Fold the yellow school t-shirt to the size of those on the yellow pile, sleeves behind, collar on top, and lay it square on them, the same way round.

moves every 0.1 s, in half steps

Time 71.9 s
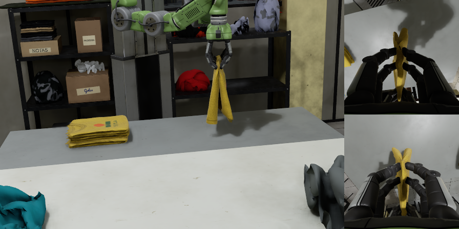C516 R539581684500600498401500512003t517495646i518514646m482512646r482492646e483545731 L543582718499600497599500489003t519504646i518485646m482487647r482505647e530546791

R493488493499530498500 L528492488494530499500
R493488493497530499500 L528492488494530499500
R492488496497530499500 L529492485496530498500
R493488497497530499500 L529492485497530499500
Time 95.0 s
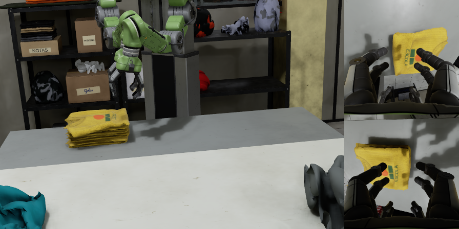C516 R444603714480598492596521516059t518462646i518538646m482538646r482463646e432564789 L449603680479598502404479484059t518538646i518463646m482462646r482537647e494566745

R484466501 L484466501499500503500
R483464500499500503500 L483464500
R483466500 L483466500499500503500
R484470501499500503500e497472499 L484470501e494494492
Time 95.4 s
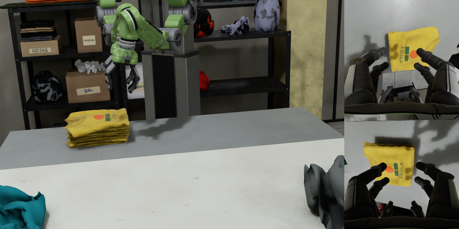C516 R441596714479597492596522516059t518462646i518538646m482538646r482463646e432560788 L446597680477597502404478484059t518538646i518463646m482462646r482537647e492563742

R486476500499500503500 L487474502499500503500e493492490
R490480500499500503500 L488480501
R492488503 L491486501
hold
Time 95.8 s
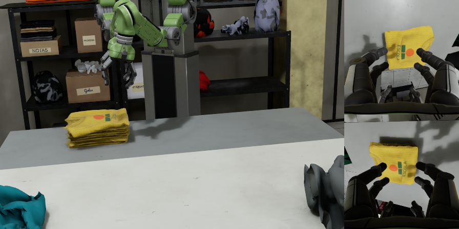C516 R438592713477597492596524516059t518462646i518538646m482538646r482463646e431556788 L443592679476597502404476484059t518538646i518463646m482462646r482537647e491562741

R499496503
hold
hold
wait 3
R498500504
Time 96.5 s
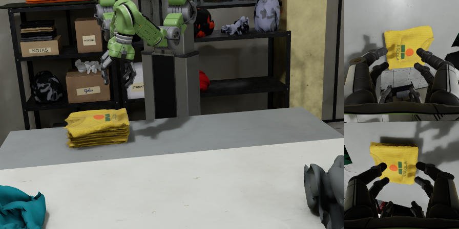C516 R438591713477597492596524516059t518462646i518538646m482538646r482463646e431556788 L443592679476597502404476484059t518538646i518463646m482462646r482537647e491562741

hold
hold
hold
R497498502t500495500i500506500m500506500r500494500 L496500501t500495500i500505500m500505500r500494500
R493498505t500489500i500512500m500511500r500488500 L489502495t500489500i500511500m500511500r500489500
